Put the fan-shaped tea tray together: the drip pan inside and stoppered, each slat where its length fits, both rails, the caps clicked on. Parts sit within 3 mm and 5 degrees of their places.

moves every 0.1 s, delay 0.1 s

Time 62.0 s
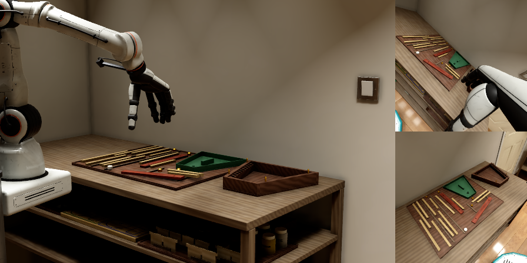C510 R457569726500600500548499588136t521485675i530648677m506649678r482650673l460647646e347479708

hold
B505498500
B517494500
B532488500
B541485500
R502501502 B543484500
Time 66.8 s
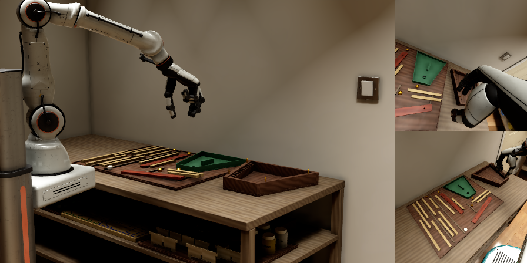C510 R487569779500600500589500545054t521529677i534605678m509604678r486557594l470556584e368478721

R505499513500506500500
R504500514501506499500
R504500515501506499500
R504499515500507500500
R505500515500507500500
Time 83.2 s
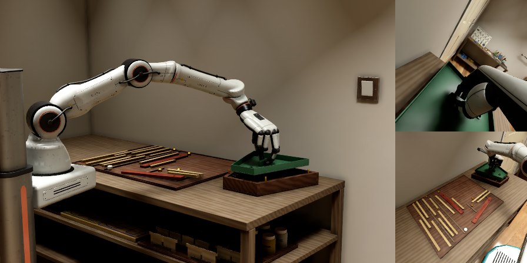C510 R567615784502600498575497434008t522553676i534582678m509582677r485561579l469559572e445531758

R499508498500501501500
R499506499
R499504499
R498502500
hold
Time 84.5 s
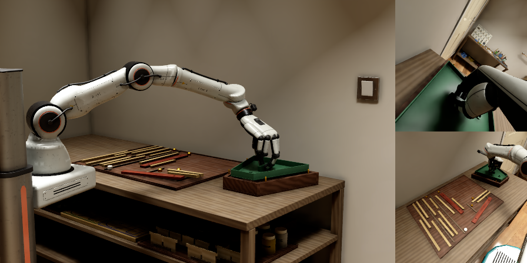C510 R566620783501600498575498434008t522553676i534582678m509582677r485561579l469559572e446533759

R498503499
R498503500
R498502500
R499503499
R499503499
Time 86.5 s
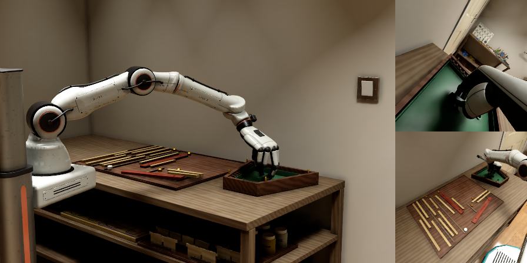C510 R567631783501600498575498434008t522553676i533582678m509582677r485561579l469559572e448538759

R499498500
hold
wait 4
R498499499t502518494i498490496m499491496
Rt501504499i500498499m500498499
Rt500499500i500501500m500501500
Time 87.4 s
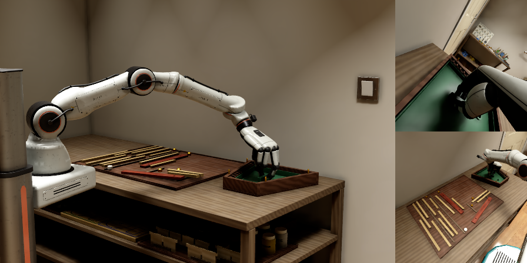C510 R567631783501600498575498434008t522553676i533583678m509582677r485561579l469559572e448538759

Rt500499500i500501500m500501500
Rt500498500i500502500m500502500
Rt500498500i500502500m500502500
Rt500492500i500507500m500507500r500499502l500499502
Rt500487500i500511500m500512500r501495505l501496504
R499498500t499487500i500511500m500512500r500497509l500498506
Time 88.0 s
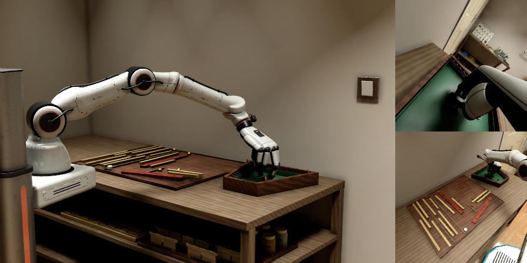C510 R566632783501600498575498434015t522549676i534586678m509586678r485561579l469559572e448538759

Rt499491500i500507500m500507500r500499506l501499504
Rr500500504l501499508
Rr500500503
R499497500r500500503
R499493499r500500503l501500502
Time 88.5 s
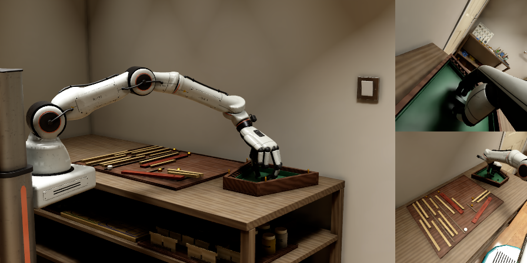C510 R566631783501600498575498434042t521534676i534598678m509598678r486557589l469555583e448538759

R499487499501500500500r500500503
R499478499501500501500r500500503
R499471499501500501500
R499467500
R499470500
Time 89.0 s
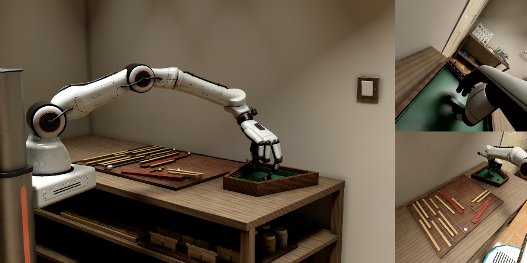C510 R566625783500600499575499434043t521534676i534598678m509598678r486557593l470555585e447534758

R498479500
R498487499
hold
R499497500
hold
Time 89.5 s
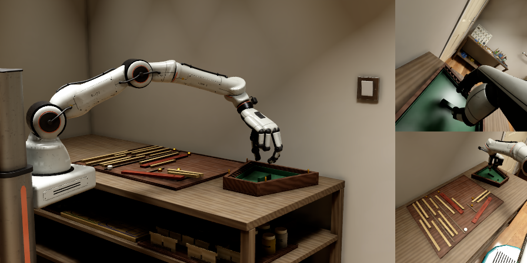C510 R566614783500600500575500434043t521534676i534598678m509598678r486557594l470555585e446531758

hold
Ri500501500
Rt500492502i499510503m499492495
Rt500476503i495528503m498475476
Rt501465502i493535501m499464449
Rt501465498i490535496m500478444
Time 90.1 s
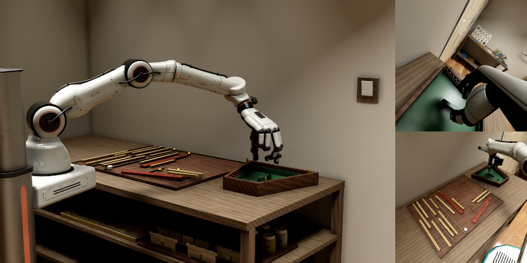C510 R566614783500600500575500434053t521524679i532612681m508586669r486557594l470555585e446531758

Rt500473495i492523495m502492458
Rm501500481
Rt500493498m501499492
Rm500499497
Rt500505501i500499500
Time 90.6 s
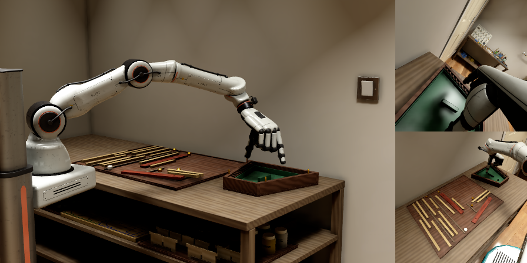C510 R566614783500600500575500434100t521484675i521648676m509563607r486557594l470555585e446531758

R495499501500501500500t500513502i500493502
R488499503500503500500t500516501i500489501
R476498507500506500500t500513501i500491500
R465498510500510500500t500511500i500492499
R456498513500512500500t500512500i500491499
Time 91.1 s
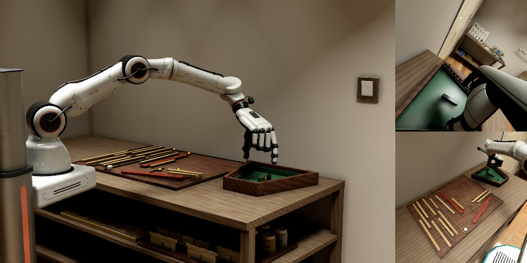C510 R559614785500600500570500429074t522502677i522633678m509562606r486557594l470555585e443527759

R451499515500513500500t500511500i500489500
R448499515499514501500t500510500i500489500
R448499515499515501500t500509499i500488500
R449499515500515501500t500509495i500489495
R448499516500514502500t500508490i500488487
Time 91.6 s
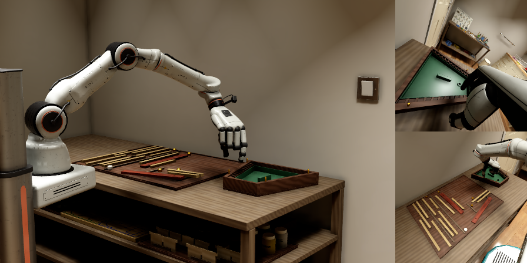C510 R536613793502600500552499414051t522517677i522618678m509562606r486557594l470555585e432516764

R448499516499514502500t501509483i502488479
R448500515499515502500t500505488i502490484
R448500516500515502500t501504490i502490492
R448499516500514502500t501508494i500497499
R448500515500514502500t501505495i500496500
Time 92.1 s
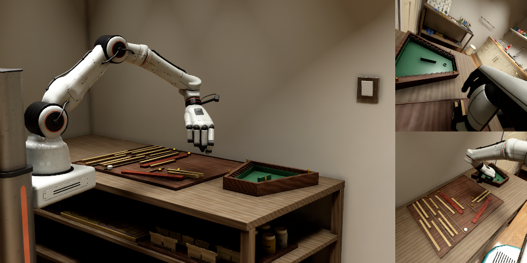C510 R506613803501600500524500403027t523530658i524596656m509562606r486557594l470555585e423510769

R449500515500515501500
R449500515500515501500t500501500
R449500516500514502500t500503500
R449499515500514502500i500497499
R449500515500514502500t500501500i500499500
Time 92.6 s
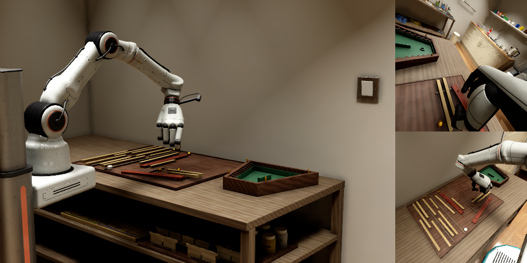C510 R481614811501600500500500400021t523536655i524595656m509562606r486557594l470555585e414506773

R448500516500515501500t501502499i501498499
R448500516500515501500t501508498i501493498m500500496r500501497l500501497
R448499516501514502500t501502500i500500501m500501500r500500501l500501500
R449500515501514502500i499502501m500500501r500500501l500500501
R449500515501515501500
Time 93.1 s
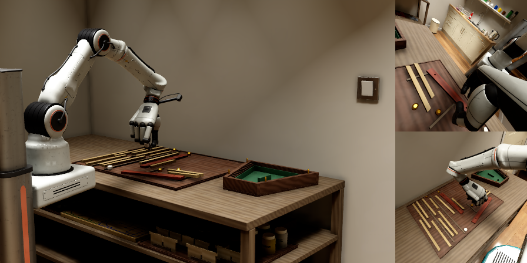C510 R450614820501600500471500404014t524542654i525591656m509562604r486557593l470556584e406504776

R449499515501515501500
R449501515501514502500
R450506515501514502500
R451514515501514502500
R455521514501513502500
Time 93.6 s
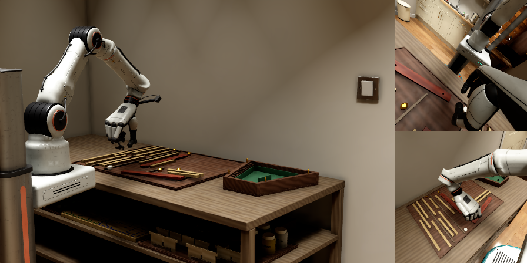C510 R423616829501600500446500416016t524540654i524593657m509562605r486557594l470556585e398502778

R462528511501511502500
R473530508501508501500
R484524504
R493516501502502502500
R499508500
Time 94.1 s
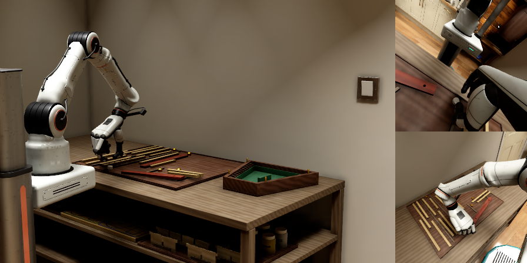C510 R408629834501600499434500425016t524540654i524593657m509562605r486557594l470556585e395506784

R501502499501500501500
hold
R500499499
hold
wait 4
R502500499
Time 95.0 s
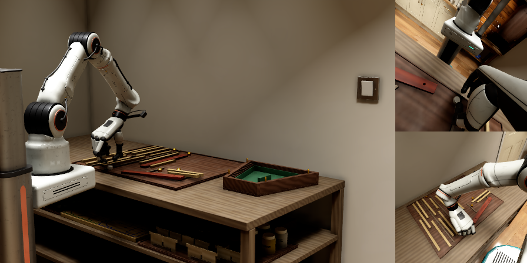C510 R408631834500600500434500425016t524540654i524593657m509562605r486557594l470556585e396507784

hold
hold
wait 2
R500501498
R500503497
R500504497
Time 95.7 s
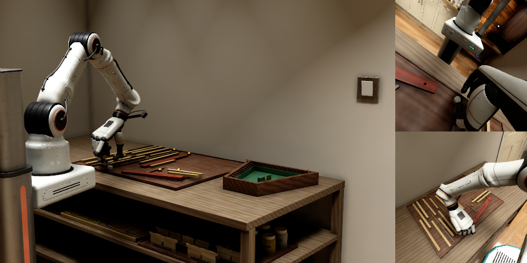C510 R408631834500600500434500425016t524540654i524593657m509562605r486557594l470556585e396507784

R500503497
R500504498
R500504499
R500504499
R500504499
